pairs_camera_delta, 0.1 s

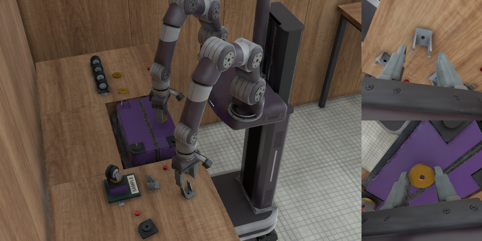R -78 -20 1826, 0 75 66, -29 64 -71, 45. L 19 208 1580, 1 75 66, -73 46 -51, 54. Base. Camera 1273, -1 -75 -66

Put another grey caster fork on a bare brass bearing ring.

R: position x=+33 y=+26 z=-30 rotation rx=-0.5 ry=-1.5 rz=-2.0 grip=-10 | L: position x=+0 y=+0 z=+0 rotation rx=-0.2 ry=-0.1 rz=-0.2 | base forward=+0 left=+0 turn_left=+0.0
